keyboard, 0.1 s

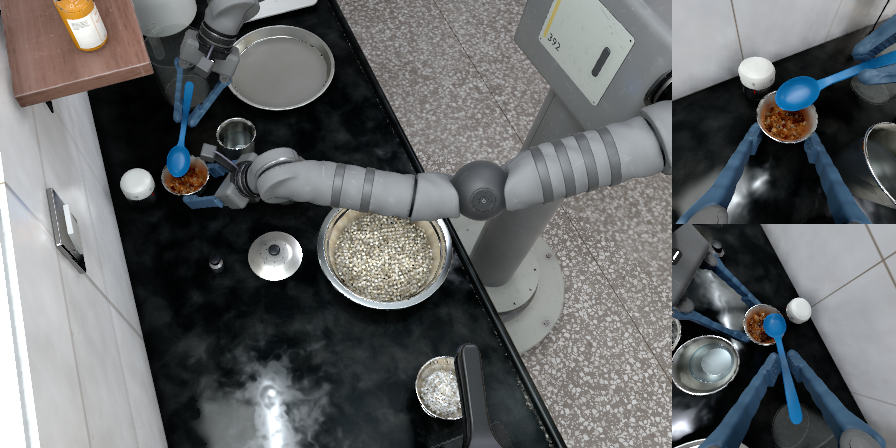R -277 939 734, -44 82 -36, -89 -46 3, 11. L -250 1035 635, -67 67 33, 44 0 90, 66. Camera 1941, 1 88 47, 100 -1 0

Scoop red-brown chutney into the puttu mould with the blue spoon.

R> a4 r2 s1 i3 q4 j3 x4
